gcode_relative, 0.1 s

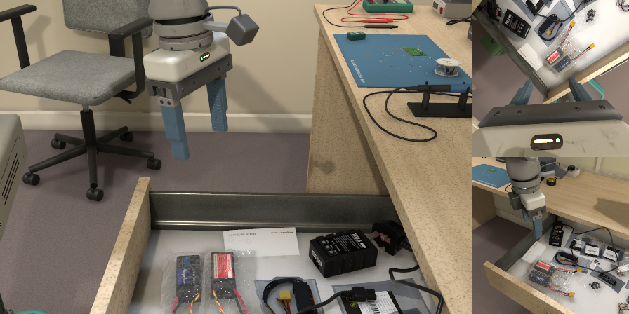R 152 496 220, 4 10 -99, 72 -70 -4, 74. Camera 749 425 522, -86 17 -49, 19 98 0

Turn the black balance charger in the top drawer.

G91 G1 X3.0 Y10.5 Z-6.1 A0.6 B-0.3 C4.1 S74.0
